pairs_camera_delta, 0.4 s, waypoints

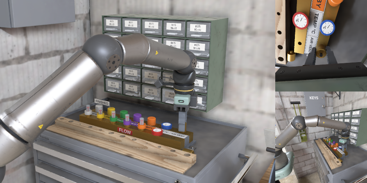R 154 118 1170, 1 96 28, 27 -27 92, 27. Camera 493, 0 -96 -28

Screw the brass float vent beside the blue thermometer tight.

position x=+0 y=+0 z=+0 rotation rx=+0.0 ry=+48.3 rz=+14.1 grip=-5
